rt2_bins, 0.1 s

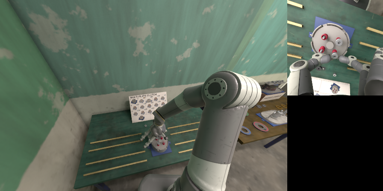R 440 63 99, 0 0 -100, -44 90 0, 21, tips 0 -24 158, 30 123 159, 0 21 160, -30 124 157. Base. Camera 26 159 865, 78 2 -63, 3 -100 0

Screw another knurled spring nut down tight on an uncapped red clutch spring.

0 128 128 128 128 128 169 219 128 128 128 128 128 128 128 128 128 128 128 128 128 128 128
